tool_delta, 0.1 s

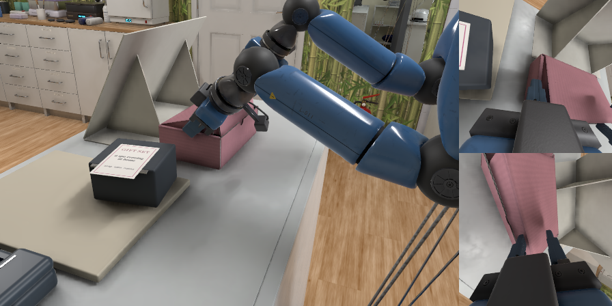R 30 249 843, -52 82 23, -75 -57 33, 44. L -73 293 706, -54 68 49, 39 -32 86, 0. Base. Camera 381, 1 44 90, 100 -3 0

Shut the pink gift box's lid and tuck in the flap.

R500506501500500500499 L491495509502497500500 B500500500
